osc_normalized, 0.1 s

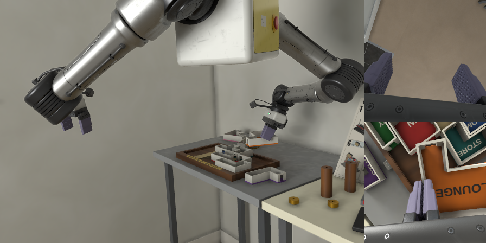R 26 -454 116, 38 25 -89, 56 -83 0, 2. L 561 1 233, 0 -16 -99, -98 18 -3, 94. Base. Camera -282 861 462, 45 -87 -20, -89 -44 -6

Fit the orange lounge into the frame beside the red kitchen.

[-0.015, 0.086, -0.009, 0.001, -0.002, 0.173, 0.99, 0.000, 0.000, 0.000, 0.000, 0.000, 0.000, -1.00, 0.000, 0.000, 0.000]
